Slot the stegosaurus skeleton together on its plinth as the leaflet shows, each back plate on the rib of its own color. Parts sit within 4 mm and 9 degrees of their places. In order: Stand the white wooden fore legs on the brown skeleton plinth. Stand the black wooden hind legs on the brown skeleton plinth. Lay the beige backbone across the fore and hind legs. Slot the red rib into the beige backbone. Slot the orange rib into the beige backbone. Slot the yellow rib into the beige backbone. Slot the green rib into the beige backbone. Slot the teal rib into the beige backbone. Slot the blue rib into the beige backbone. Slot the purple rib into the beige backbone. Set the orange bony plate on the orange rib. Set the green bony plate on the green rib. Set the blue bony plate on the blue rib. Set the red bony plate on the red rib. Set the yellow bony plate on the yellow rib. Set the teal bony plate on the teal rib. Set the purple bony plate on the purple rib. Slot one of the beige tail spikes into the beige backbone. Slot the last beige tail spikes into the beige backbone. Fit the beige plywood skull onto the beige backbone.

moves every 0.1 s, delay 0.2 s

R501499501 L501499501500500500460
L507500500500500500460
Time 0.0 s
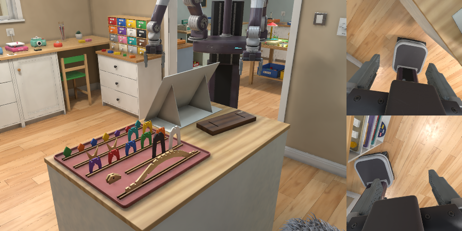C522 R472611719500600500401500514094e503496743 L608613681500600499401500514094e620495714

L517500499500500500460
L530501498
L541502497
L548503497
L551503497500500500460
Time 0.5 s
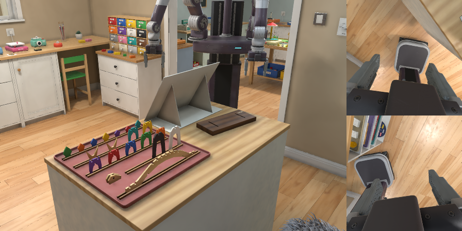C522 R472611719500600500401500514094e503496743 L618614680500600500401500514093e624495713

L551503497500500499461
L551503496
L551503496
L551503496
L551503496
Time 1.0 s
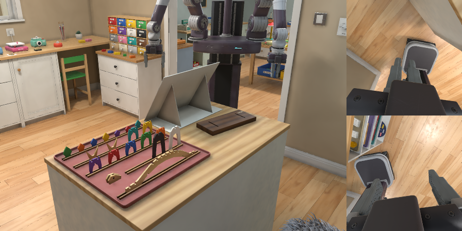C522 R472611719500600500401500514094e503496743 L645616677499600500401499514014e641497710

L551503496
L551503496499500499500
L551503496
L551503496
L551503496
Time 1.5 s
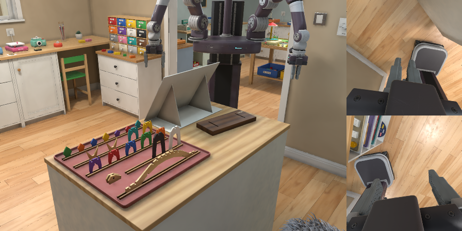C522 R472611719500600500401500514094e503496743 L673618674499600499401499514014e658501709

L550503496
L550503495500500499500
L551503495
L551503496
L547503496
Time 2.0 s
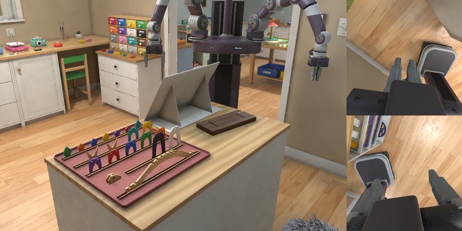C522 R472611719500600500401500514094e503496743 L701620671499600500401499514014e674510709

L542502496
L534501497
L522501499
L512500500
L505499500
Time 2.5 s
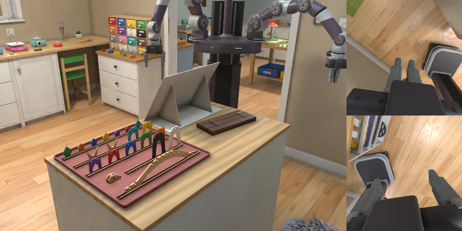C522 R472611719500600500401500514094e503496743 L724621669499600500401499514014e686522710

hold
hold
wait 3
L499498501
hold
hold
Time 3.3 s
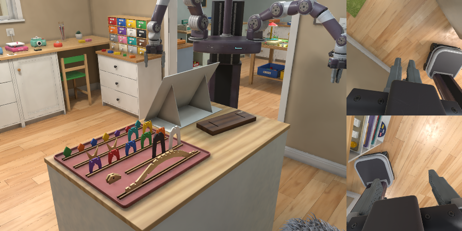C522 R472611719500600500401500514094e503496743 L726621669500600500401500514014e687524710

hold
B501497498
B502489493
L498498501 B503479486
B505469478
B507459471
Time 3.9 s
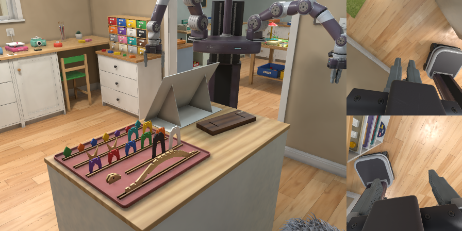C522 R470610720500600500401500515094e500496744 L723622667500600500401500515014e684523709

B508451466
B508445462
B509440459
B509436457
B509436456
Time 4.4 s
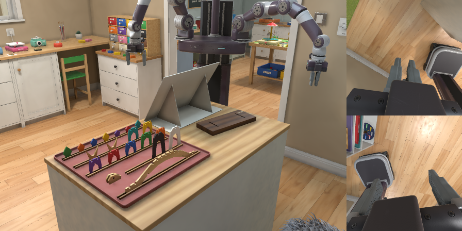C522 R439611734500600500403500526094e472496755 L684621653500600500404500526014e651523699

B509436456
B509439458
B508443461
B508448464
B507456469
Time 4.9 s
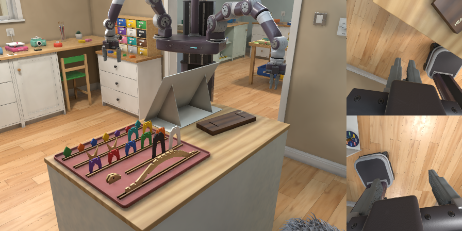C522 R397611762501600500409500542094e434496777 L625621641500600500409500542014e601523692

B506464475
B504474482
B503484489
hold
B506500498
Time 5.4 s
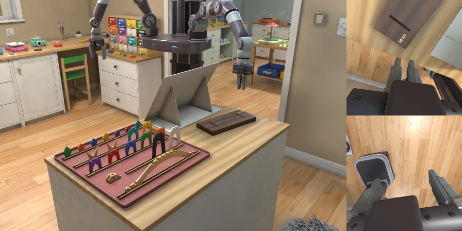C522 R372612784501600500414501551094e411496794 L586621639501600500414501552014e568523691

B514502496
B523503493
B532504491
B540504489
B547505486
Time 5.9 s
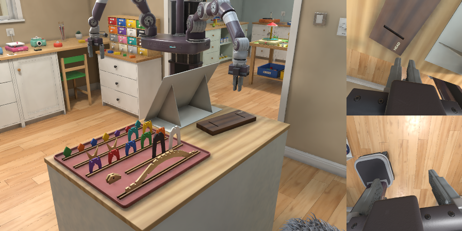C522 R370611783500600500415500553094e407496791 L580621633500600499416500554014e561523685

B553506484
B558506483
B561506482
B564506481
B565506481
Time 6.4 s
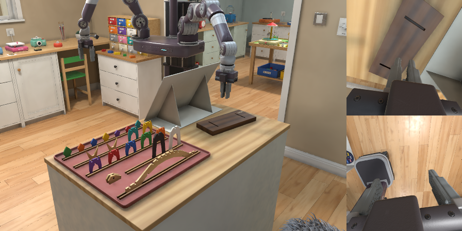C522 R357611765500600500418500558094e395496773 L559621604500600500419500558014e543523658

B563506481
B560506482
B557506483
B553506484
B547505486
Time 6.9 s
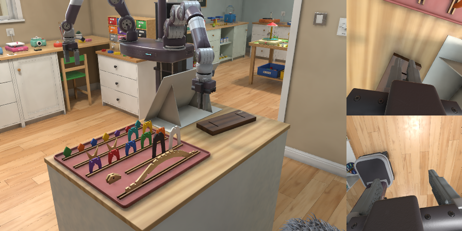C522 R338611744500600500423500563094e377496749 L528621569500600500423500564014e517523624

B540504488
B532503491
B524502493
B515502495
hold
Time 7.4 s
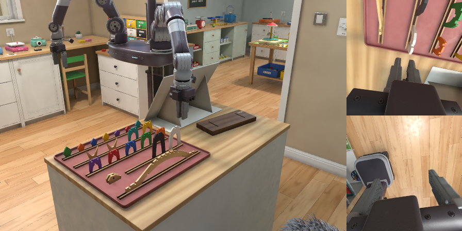C522 R325611731500600500426500567094e364496734 L505621546500600500426500568014e497523602

hold
hold
hold
hold
hold
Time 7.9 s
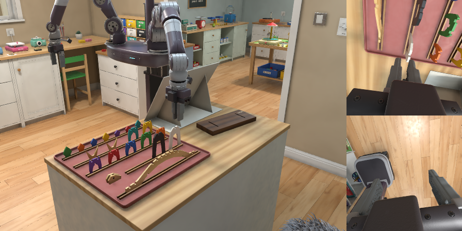C522 R324611730500600500427500568094e362496732 L502621543500600500427500568014e494523599

hold
hold
L498497504500501500500
L495496506
L495496507500501500500
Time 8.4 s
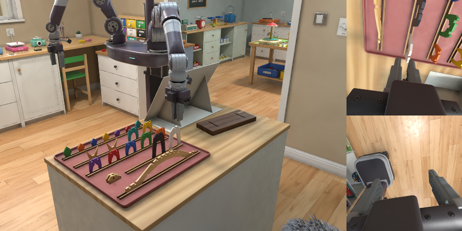C522 R323611729500600500427500568094e362496732 L502621543500600500427500568014e494523599

L496496506500501500500
L498498504500501500500
hold
hold
L500507500
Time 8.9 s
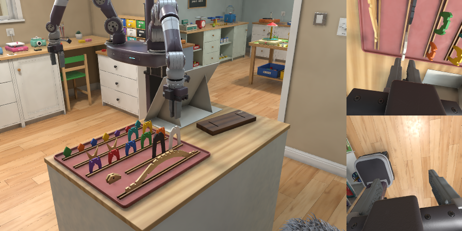C522 R323611729500600500427500568094e362496732 L500620545500600500428500570014e493520600

L499515499
L499519499
L500519499499499500500
L500519500
L500517501
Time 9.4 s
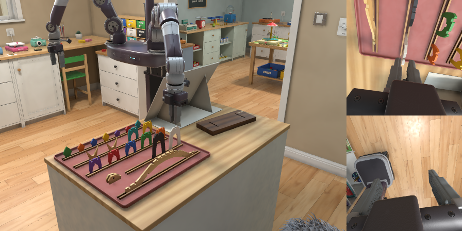C522 R323611729500600500427500568094e362496732 L499626545500600500429500570014e493525598

L500514501
L500512501
L500507501
hold
hold
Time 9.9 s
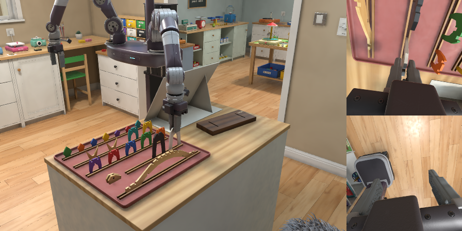C522 R323611729500600500427500568094e362496732 L499635544500600499428501569014e493532596

hold
L501498501500500500486
hold
L500499501
hold
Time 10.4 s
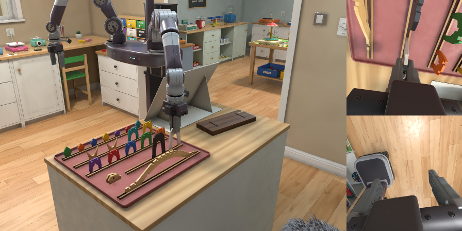C522 R323611729500600500427500568094e362496732 L499636545500600499428501569005e493532596

hold
hold
L500494501
L500485501
L506480506500499500500
L516479516500497500500
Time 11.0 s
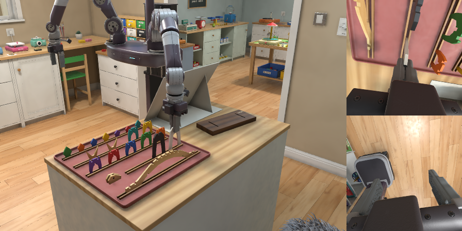C522 R323611729500600500427500568094e362496732 L499634544500600499428501569006e493531596

L526484525500493501500
L532489531500487501500
L535495534501483500500
L536497534500482500500
L535498533500482500500
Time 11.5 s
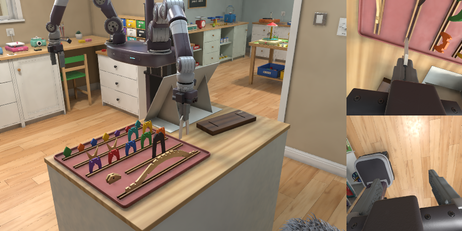C522 R323611729500600500427500568094e362496732 L512626556499600498418500558006e500520602

L535498534500482500500
L535498534500482500500
L536498535500482500500
L536498534500482500500
L536498534500481500500
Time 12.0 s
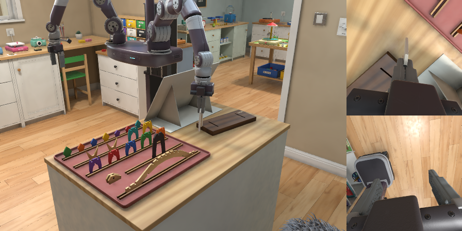C522 R323611729500600500427500568094e362496732 L532625574499600497404500526006e512513612

L536498534500481499500
L536498534500482499500
L535498533500482500500
L536498534500481500500
L536498534500482499500
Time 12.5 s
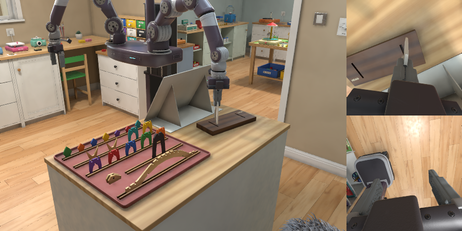C522 R323611729500600500427500568094e362496732 L552625592500600496400500492006e525510623

L536499534500482499500
L536499533500482499500
L536499534500482499500
L535501533500484499500
L532504530500488499500
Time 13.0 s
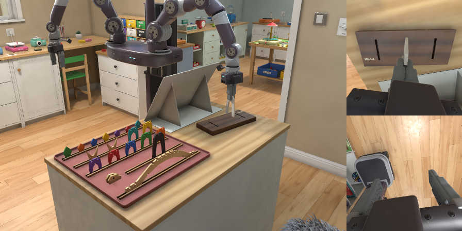C522 R323611729500600500427500568094e362496732 L572624610502600495409499458006e536511635

L526507524501492499500
L515510514
L507510506500499500500
hold
R499500500
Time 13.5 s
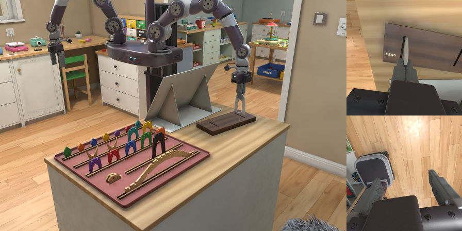C522 R323611730500600500427500568094e362496732 L585628623503600496417500444006e544516643

L500499500500500499500
hold
hold
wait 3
L499499501
hold
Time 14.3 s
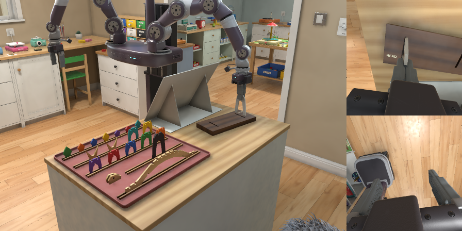C522 R323611729500600500427500568094e362496732 L586629623503600495417500444006e545517644

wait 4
L499499499
hold
hold
hold
L500502501
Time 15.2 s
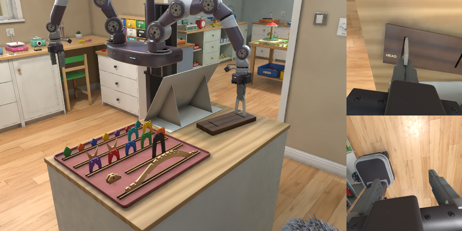C522 R323611729500600500427500568094e362496732 L585629623503600495417500444006e545517644

L501505502
L501506502
L500504501
L499502501500499499500
L498501501
L499502500502500501500
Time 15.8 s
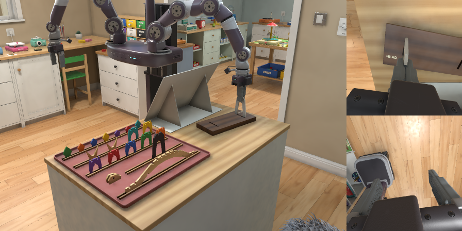C522 R323611729500600500427500568094e362496732 L586631623503600495417500444006e546519644

L501502499503500502500
L501505499503500502500
L501506499502500501500
L500505499
L500504499500500500500
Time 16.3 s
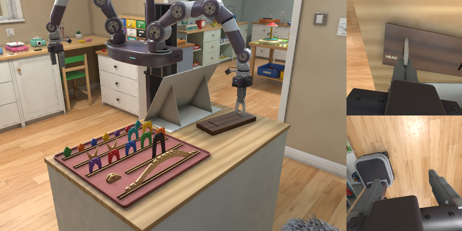C522 R323611729500600500427500568094e362496732 L586633623501600499418500443006e547521642

hold
hold
hold
L499502500500500500510
L499502500500500500508
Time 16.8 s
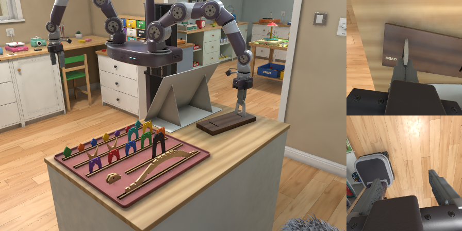C522 R323611730500600500427500568094e362496732 L586634622500600500418500443006e547523641

hold
L500499500
hold
hold
L499497500
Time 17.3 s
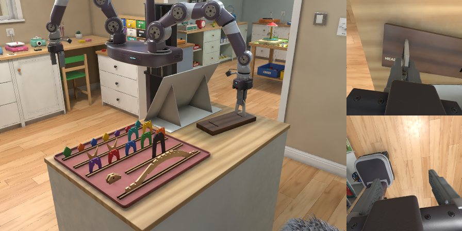C522 R323611729500600500427500568094e362496732 L586635622500600500418500443014e547523641

L500489500
L499480500
L495476497500501500500
L489477492500503500500
L481483484500508500500
